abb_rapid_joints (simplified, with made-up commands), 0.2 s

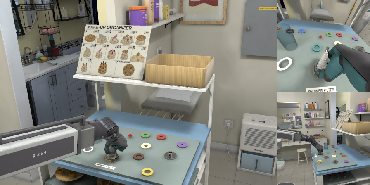R joints 14 80 50 25 -49 4, 669 -58 62, 2 46 -89, 94 -32 -14, 18, tips 16 21 122, 15 75 123, 7 33 70, -8 28 64, -17 31 56. Torso joints 697. Base. Camera -277 -718 775, 83 44 -35, 46 -89 -4
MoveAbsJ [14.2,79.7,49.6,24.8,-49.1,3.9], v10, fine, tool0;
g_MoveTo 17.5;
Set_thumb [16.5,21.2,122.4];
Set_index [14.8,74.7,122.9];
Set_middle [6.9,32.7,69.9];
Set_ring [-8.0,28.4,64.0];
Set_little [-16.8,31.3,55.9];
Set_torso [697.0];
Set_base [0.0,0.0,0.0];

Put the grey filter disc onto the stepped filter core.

MoveAbsJ [14.2,78.7,51.9,25.0,-48.1,3.5], v50, fine, tool0;
g_MoveTo 2.5;
Set_thumb [17.7,37.2,118.3];
Set_index [16.3,61.5,121.9];
Set_middle [6.9,32.8,69.8];
Set_ring [-8.3,28.5,63.3];
Set_little [-16.1,31.4,56.7];
